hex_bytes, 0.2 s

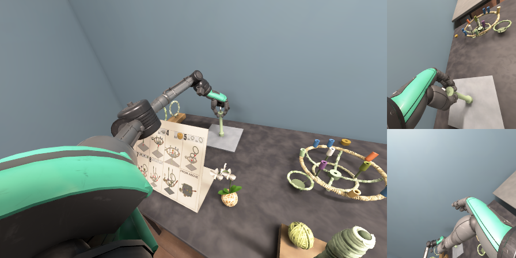R 432 -13 0, -58 -4 81, 81 5 58, 96, tips 15 -12 123, 21 106 124, 4 106 125, -13 107 122, -28 104 102. L 83 368 619, 1 100 -1, -100 1 -2, 7, tips 16 -36 123, 23 -55 124, 5 -60 124, -10 -43 56, -22 -41 51. Base. Head 48 28. Camera 522, -9 57 81, 99 15 0

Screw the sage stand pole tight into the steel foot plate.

80080080080080080000080080080080080080080080080080080080080080080081D7F881A80A80080DFFF800800800800800800800800800800800800800800800800800800800800
